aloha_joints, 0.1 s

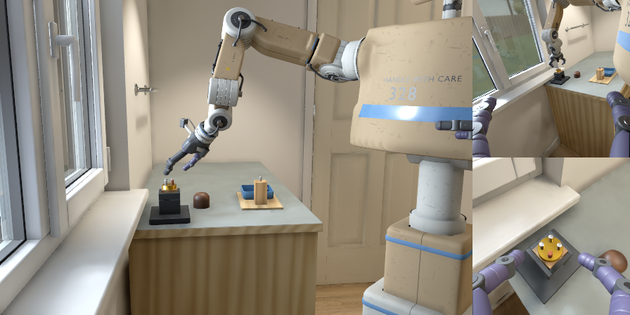R joints -57 135 7 108 -59 -27 -44, 328 -635 158, 12 -69 -71, -98 -18 0, 63, tips 0 -40 146, 0 40 146. L joints 3 37 8 136 -66 22 137, 270 107 322, 11 -99 -7, -98 -10 -18, 126, tips 0 75 146, 0 -74 147. Torso joints 537. Base. Camera 1037 348 389, -69 -71 -16, -72 70 0
[0.049, 0.646, 0.137, 2.378, -1.143, 0.385, 2.391, 1.00, 0.000, 0.075, 0.146, 0.000, -0.074, 0.147, -1.002, 2.365, 0.131, 1.883, -1.033, -0.472, -0.774, 0.50, 0.000, -0.040, 0.146, 0.000, 0.040, 0.146, 0.537, 0.000, 0.000, 0.000]

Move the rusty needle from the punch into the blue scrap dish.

[0.049, 0.646, 0.137, 2.378, -1.143, 0.385, 2.391, 1.00, 0.000, 0.075, 0.146, 0.000, -0.074, 0.147, -1.006, 2.362, 0.129, 1.878, -1.028, -0.474, -0.780, 0.49, 0.000, -0.037, 0.146, 0.000, 0.037, 0.146, 0.537, 0.000, 0.000, 0.000]
